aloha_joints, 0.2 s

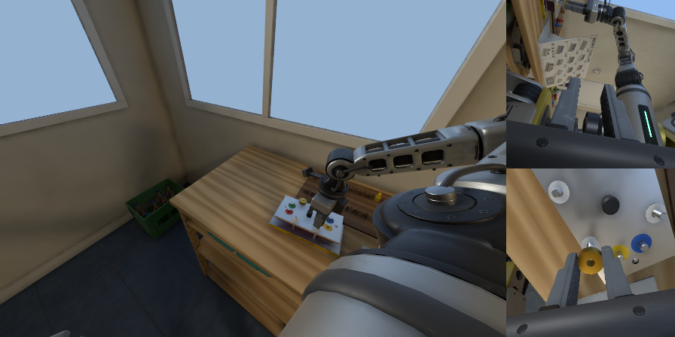R joints 57 112 -87 133 -100 62 -161, 209 -424 892, 0 0 -100, 6 -100 0, 25. L joints 103 52 -147 108 -159 -66 126, 302 102 1001, -32 -95 0, -1 0 100, 25. Torso joints 435. Base. Camera 105 -58 1323, 60 -54 -59, -67 -75 0
[1.790, 0.904, -2.563, 1.886, -2.775, -1.144, 2.203, 0.22, 0.999, 1.963, -1.517, 2.315, -1.747, 1.079, -2.802, 0.23, 0.435, 0.000, 0.000, 0.000]

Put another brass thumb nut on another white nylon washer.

[1.789, 0.904, -2.563, 1.886, -2.775, -1.144, 2.203, 0.22, 0.982, 1.945, -1.544, 2.302, -1.780, 1.045, -2.787, 0.00, 0.435, 0.000, 0.000, 0.000]
